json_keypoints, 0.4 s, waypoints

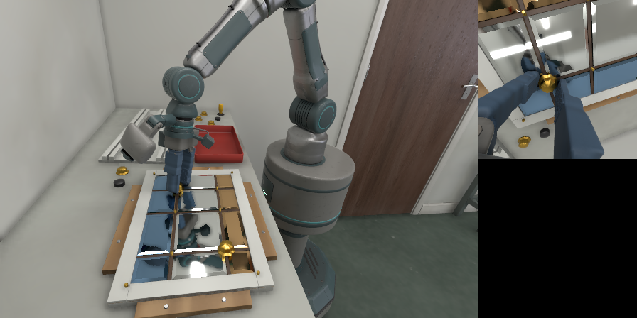R 497 281 36, 11 17 -98, 49 85 20, 33. Base. Camera 440 808 405, -17 -86 -48, -99 15 8
{"arm": {"points": [483.8, 261.5, 153.8, 483.7, 258.9, 30.9, 509.7, 304.0, 41.4]}, "base": [0.0, 0.0, 0.000]}

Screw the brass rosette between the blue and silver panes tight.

{"arm": {"points": [492.4, 259.5, 153.6, 494.0, 258.0, 30.7, 472.8, 305.5, 41.3]}, "base": [0.2, 0.0, 0.000]}
